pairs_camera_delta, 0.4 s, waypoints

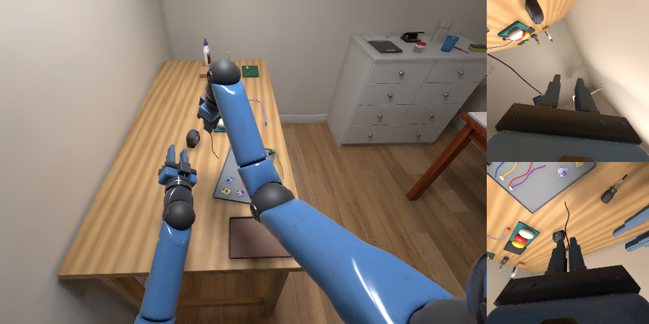R -105 -113 743, -27 40 88, -58 66 -48, 11. L -204 -30 719, -20 -74 65, -76 -30 -58, 30. Camera 707, 0 -70 -72

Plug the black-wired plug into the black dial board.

R: position x=-39 y=+16 z=+0 rotation rx=-27.0 ry=+7.6 rz=+33.6 grip=-3 | L: position x=+12 y=-5 z=+12 rotation rx=+0.7 ry=+3.5 rz=-0.4 grip=-3
